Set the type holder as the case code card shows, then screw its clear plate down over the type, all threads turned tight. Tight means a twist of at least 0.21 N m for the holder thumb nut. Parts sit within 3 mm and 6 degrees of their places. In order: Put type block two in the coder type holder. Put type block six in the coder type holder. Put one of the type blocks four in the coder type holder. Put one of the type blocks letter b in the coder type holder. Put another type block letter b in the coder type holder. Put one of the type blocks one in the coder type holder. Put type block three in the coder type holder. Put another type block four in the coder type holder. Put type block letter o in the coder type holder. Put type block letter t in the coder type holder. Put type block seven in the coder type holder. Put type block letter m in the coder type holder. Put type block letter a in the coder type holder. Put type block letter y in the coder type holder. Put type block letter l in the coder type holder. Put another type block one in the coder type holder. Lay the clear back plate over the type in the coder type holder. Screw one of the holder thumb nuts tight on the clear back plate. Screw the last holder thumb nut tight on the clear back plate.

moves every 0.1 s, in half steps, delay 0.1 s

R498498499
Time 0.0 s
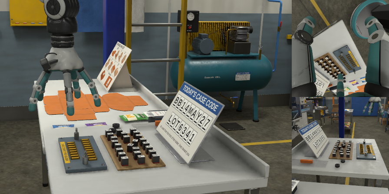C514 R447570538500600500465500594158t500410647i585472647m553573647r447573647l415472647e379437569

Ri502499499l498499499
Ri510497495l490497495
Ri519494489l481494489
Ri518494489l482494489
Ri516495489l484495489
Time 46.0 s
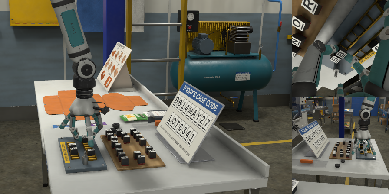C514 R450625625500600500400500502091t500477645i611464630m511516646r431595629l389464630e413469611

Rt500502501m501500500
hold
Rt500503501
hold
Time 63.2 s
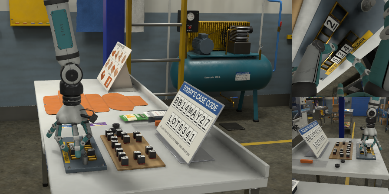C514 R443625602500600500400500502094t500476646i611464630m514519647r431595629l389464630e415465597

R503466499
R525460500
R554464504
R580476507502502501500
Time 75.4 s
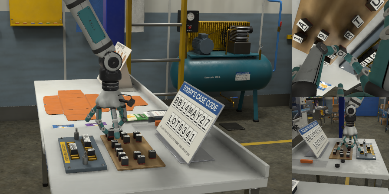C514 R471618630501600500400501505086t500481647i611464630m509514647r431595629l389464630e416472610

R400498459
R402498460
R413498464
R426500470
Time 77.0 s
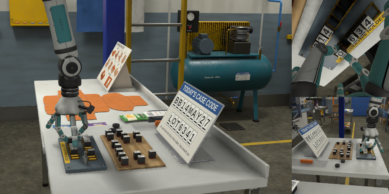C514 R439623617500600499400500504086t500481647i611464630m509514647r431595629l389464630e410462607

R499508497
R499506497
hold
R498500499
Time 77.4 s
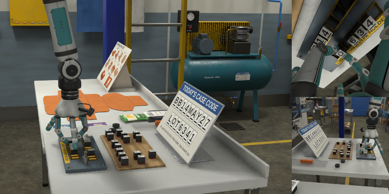C514 R439625617500600499400500504086t500481647i611464630m509514647r431595629l389464630e411464608

R498500499
hold
hold
Rt500492500m503504500
Rt500488499m504506500
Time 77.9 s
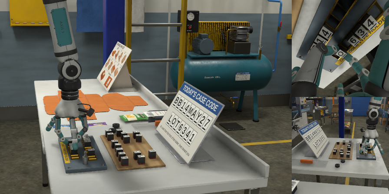C514 R439625617500600499400500504086t500481647i611464630m509514647r431595629l389464630e412465608

Rt500490498
Rt500495500m503504500
Rt500502501m501501500
Rt500505501m500499500
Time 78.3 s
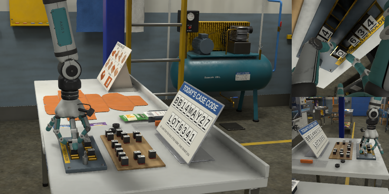C514 R439625617500600499400500504098t500470646i611464630m513519647r431595629l389464630e412464608

hold
hold
Rt500501500
hold
hold
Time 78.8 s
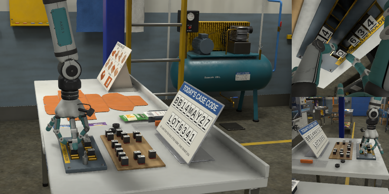C514 R439625617500600499400500504094t500475647i611464630m513518647r431595629l389464630e412464608

R499484497
R503468497
R529468495500502500500
R560476491500506500500
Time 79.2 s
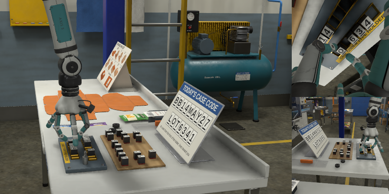C514 R440621617500600499400500504094t500475647i611464630m513518647r431595629l389464630e410462607

R586486490500510500500
R599494488502510501500
R604498487501510498500
R600498486501510498500
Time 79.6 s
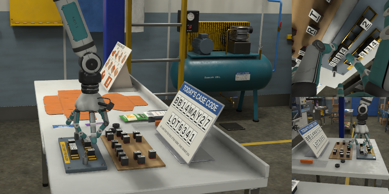C514 R459619615500600500401500510094t500475647i611464630m513518647r431595629l389464630e413464603

R589498488500510500500
R575500490500508500500
R553506493
R531508496501502498500
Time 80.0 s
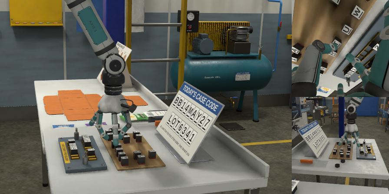C514 R477619613500600500401500517094t500475647i611464630m513518647r431595629l389464630e419472600

R511506498
hold
hold
hold
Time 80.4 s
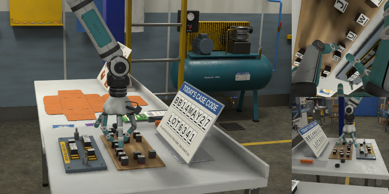C514 R480620613500600500402500517094t500475647i611464630m513518647r431595629l389464630e421475600

R497510501
R497522503
R497524503
R500518500
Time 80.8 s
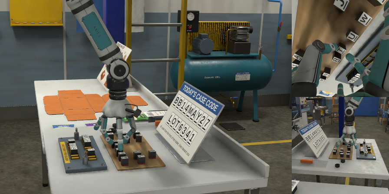C514 R480624613500600500402500517094t500475647i611464630m513518647r431595629l389464630e422477601

R498512499
R499508497
hold
hold
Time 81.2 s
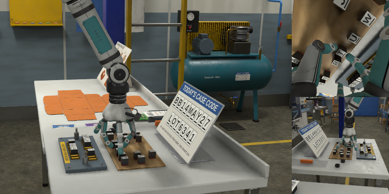C514 R480626613500600500402500517094t500475647i611464630m513518647r431595629l389464630e423480601

R498498499
hold
Rt500506500m497495500
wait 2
Rt500502500
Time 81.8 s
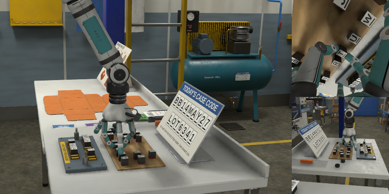C514 R480627614500600500402500517088t500480647i611464630m511515647r431595629l389464630e423480601

Rt500503499m498497499
Rt500505499m497496498
Rt500506498m496495497
Rm496494497
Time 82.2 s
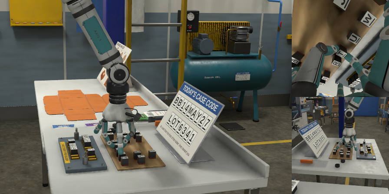C514 R480626614500600500402500517087t500481647i611464630m510515647r431595629l389464630e423480601

Rt500505497m496492496
Rt500505496m496490495
hold
hold
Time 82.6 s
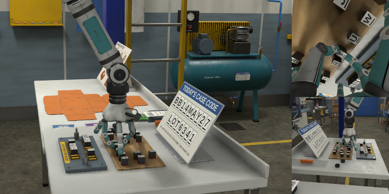C514 R480627614500600500402500517086t500482646i611464630m509514647r431595629l389464630e423480601

hold
R498482499
R496466499
R480454497500498500500
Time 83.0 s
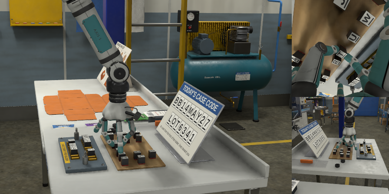C514 R480624614500600500402500517086t500482646i611464630m509514647r431595629l389464630e423479601

R457456496500496500500
R429470497500492500500
R404486496500488500500
R391496496500488500500
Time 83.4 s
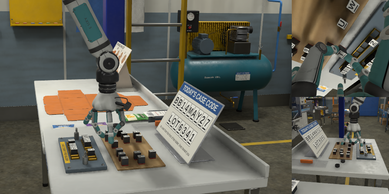C514 R469617613500600500401500513086t500482646i611464630m509514647r431595629l389464630e417469601

R392498494500488500500
R405500494500490500500
R419502495499492502500
R440504496499494502500
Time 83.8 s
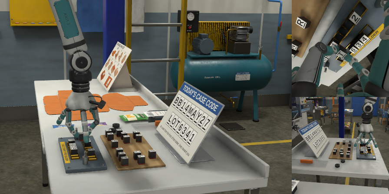C514 R447617613501600500400501505086t500482646i611464630m509514647r431595629l389464630e410460602

R461504497500496500500
R480502497
R494500498
hold
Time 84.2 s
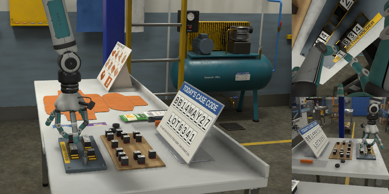C514 R440618612501600500400501502086t500482646i611464630m509514647r431595629l389464630e408459603

hold
R498510495499498502500
R498520495500496500500
R498522495
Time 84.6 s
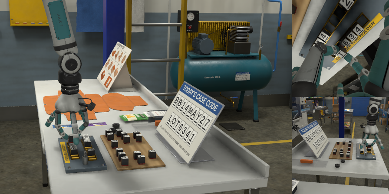C514 R440620612500600499400500501086t500482646i611464630m509514647r431595629l389464630e409459603

R499518497
R499516497
R500512500
R498508499
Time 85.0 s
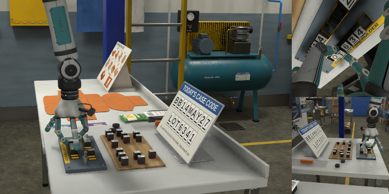C514 R440624612501600500400501501086t500482646i611464630m509514647r431595629l389464630e412463604

R499506497
R499504497
hold
hold
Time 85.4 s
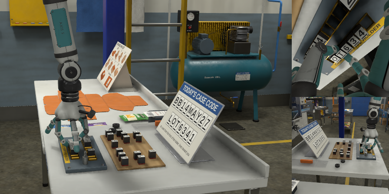C514 R440625612501600500400501501086t500482646i611464630m509514647r431595629l389464630e413464604

Rt500497500m502502500
Rt500495500m503504500
Rt500495500m503505500
Rt500498500m502503501
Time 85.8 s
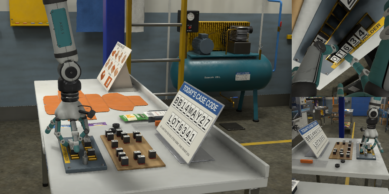C514 R440625612501600500400501501090t500478646i611464630m510516647r431595629l389464630e413464604

Rm501500500
Rt500501501
hold
Rm500499500
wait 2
R499482497
